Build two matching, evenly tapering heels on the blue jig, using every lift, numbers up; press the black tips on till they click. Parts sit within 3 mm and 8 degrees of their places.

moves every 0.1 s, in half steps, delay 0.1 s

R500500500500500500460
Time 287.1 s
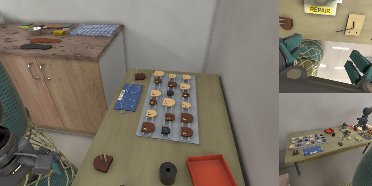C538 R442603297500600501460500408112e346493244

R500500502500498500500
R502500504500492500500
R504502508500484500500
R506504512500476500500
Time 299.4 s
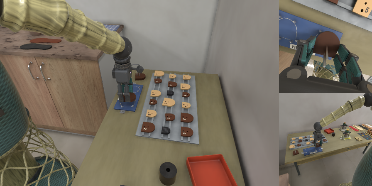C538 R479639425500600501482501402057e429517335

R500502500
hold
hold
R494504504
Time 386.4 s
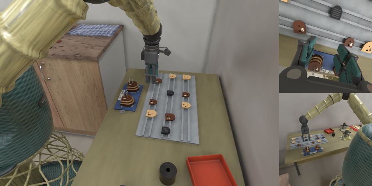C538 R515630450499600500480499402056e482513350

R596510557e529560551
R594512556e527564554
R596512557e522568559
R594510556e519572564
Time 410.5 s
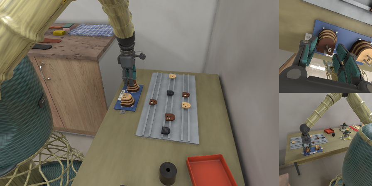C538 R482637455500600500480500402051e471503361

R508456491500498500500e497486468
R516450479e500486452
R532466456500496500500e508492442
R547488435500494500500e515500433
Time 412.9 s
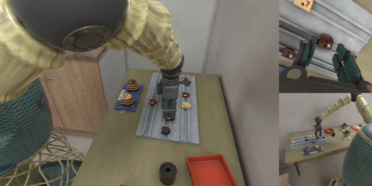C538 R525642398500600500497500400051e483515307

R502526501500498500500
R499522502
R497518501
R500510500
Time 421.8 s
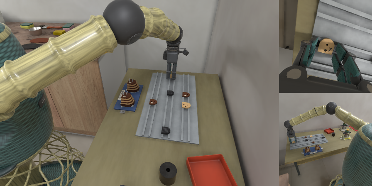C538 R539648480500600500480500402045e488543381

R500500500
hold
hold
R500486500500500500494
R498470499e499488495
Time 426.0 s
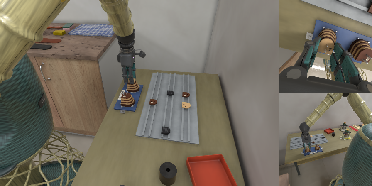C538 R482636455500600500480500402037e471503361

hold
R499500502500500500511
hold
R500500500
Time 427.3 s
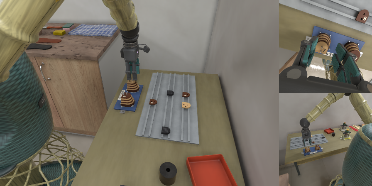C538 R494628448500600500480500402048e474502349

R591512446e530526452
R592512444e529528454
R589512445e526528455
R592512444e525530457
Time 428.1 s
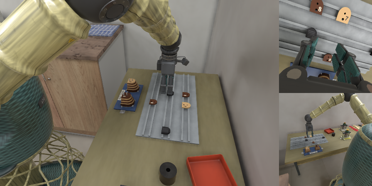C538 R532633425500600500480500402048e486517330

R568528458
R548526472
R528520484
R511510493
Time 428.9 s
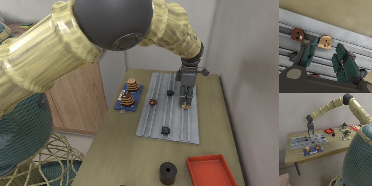C538 R546640417500600500480500402048e490523327

hold
hold
R499500502
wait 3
R499508502
R499518502
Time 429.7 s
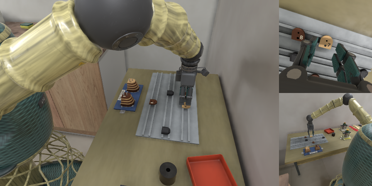C538 R546641417500600500480500402048e490523328

R500526500
R500528500e509518500
R500524500
R500516500
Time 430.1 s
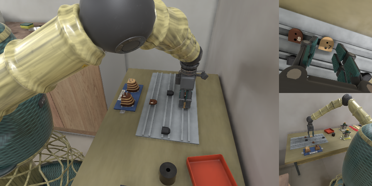C538 R546646417500600500480500402048e492526328

R500508500
R500502500500500500485
hold
R503500499
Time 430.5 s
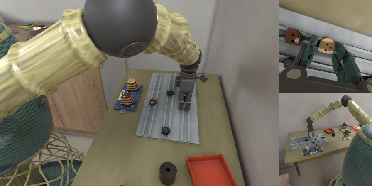C538 R546648417500600500480500402037e492527329

hold
hold
R500500500500500500495
hold
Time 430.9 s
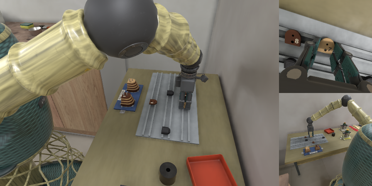C538 R547648417500600500480500402037e492527329

R500498500
R500488500
R497474501
R489454503
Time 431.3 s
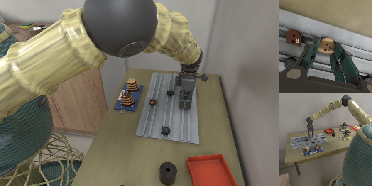C538 R546645417500600500480500402037e491525328

R477440503e481464485
R452444507e477458484
R428458509e472454489
R412472512e468452496
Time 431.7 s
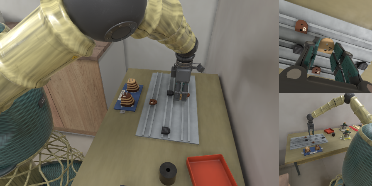C538 R534633418501600500480500402037e486516325

R404480514e468454500
R400484514e468456503
R400484514e468456504
R402484515e468458507
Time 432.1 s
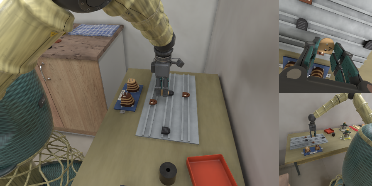C538 R512629421501600500480500402037e478505326

R400484514e467460509
R403484513e466460511
R404486514e467464513
R414494513e472472516
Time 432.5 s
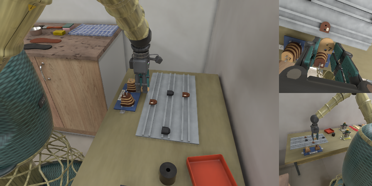C538 R493626424501600500480500402037e470496329

R429502512e480480519
R450506511e488488516
R468506507e494494510
R485504503
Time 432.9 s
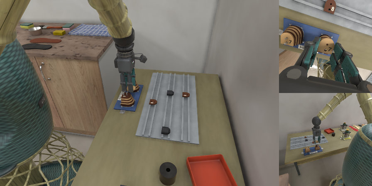C538 R481627426500600499479499402037e467493333

hold
hold
hold
R494502503
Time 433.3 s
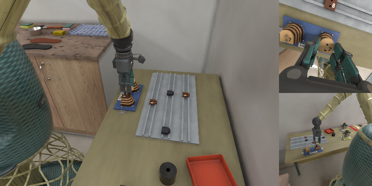C538 R481627426500600500479499402037e467493333

R486506504
R482508503
R479510504
R484512504
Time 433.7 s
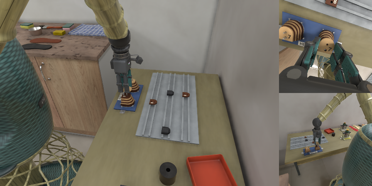C538 R476629427500600499480499402037e466492336

R491514504
R497514501
R500512500
R500510500
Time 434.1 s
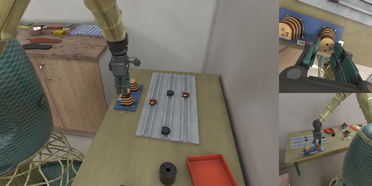C538 R476632427500600499479499402037e466492338

R499510502
R499510502e508506502
R500512500
R500518500
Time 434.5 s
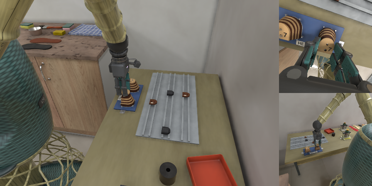C538 R476634427500600499479499402037e467493339

R499514502
R499510502
R500508500
hold
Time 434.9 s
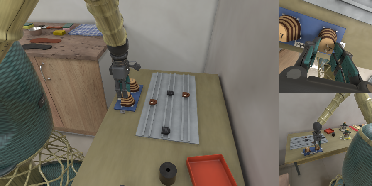C538 R476637427500600499479499402037e468494341

hold
R502502501500500500511
hold
hold
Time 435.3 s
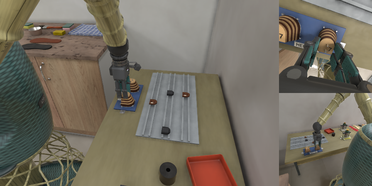C538 R476637427500600499479499402048e468494341

hold
R498498499
R500486500
R502472501
R517460503e497494473
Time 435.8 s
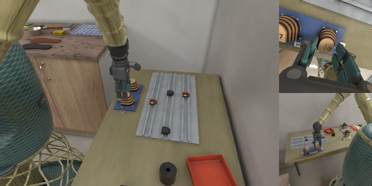C538 R476635427500600499480499402048e467493339

R536456505500500500497e504502468
R565474507e518518476
R586496510500500500500e533532491
R600508514e540542498
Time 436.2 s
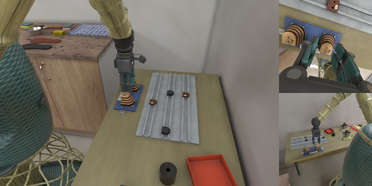C538 R489628428500600500480500402045e471497334

R605512514e539546504
R605512514e539548508
R607512515e538546510
R608512513e536548514
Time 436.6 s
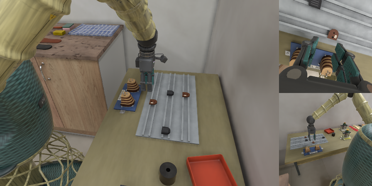C538 R510630431499600500480499402045e480508335

R606514512e535552515
R607514515e533552519
R605514514e531554522
R596522513e530554524
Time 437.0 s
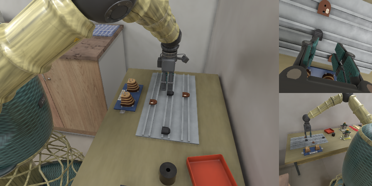C538 R536634435499600500480499402045e488520339

R581528512e527552525
R557526509
R532520504
R512508502
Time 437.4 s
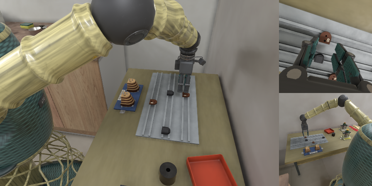C538 R549639436499600500480500402045e492529343

R503502502
hold
hold
R499510502
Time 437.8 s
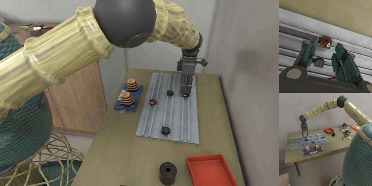C538 R550640437500600500480500402045e492529344

R499520502
R499528502
R499528502
R500524500
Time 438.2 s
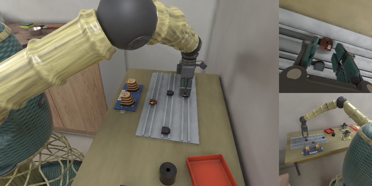C538 R550645437500600500480500402045e493532345

R500518500
R500510500
R500502500500500500485
R500500500
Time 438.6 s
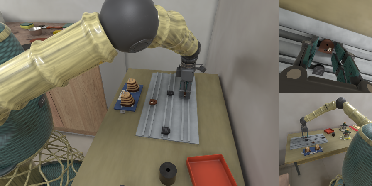C538 R550648437500600500480500402042e494533346

Re503506495
R502500501
hold
R500500500500500500495
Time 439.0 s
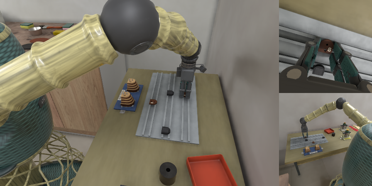C538 R550648437500600500480500402034e494534345

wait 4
R501500498
hold
hold
hold
R500488500
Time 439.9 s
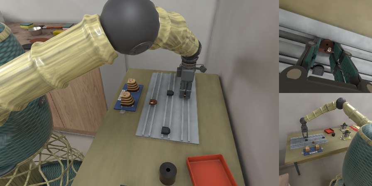C538 R550648437500600500480500402034e494534345

R497472501
R489452503
R478440506e483464490
R455444514e479458493
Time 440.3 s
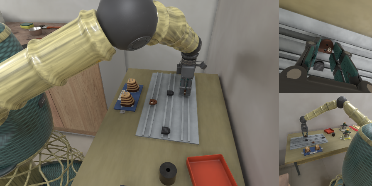C538 R548638437500600500480500402034e492528344

R431458520e476454498
R413470527e472452505
R406480527e472454509
R403484528e472458512
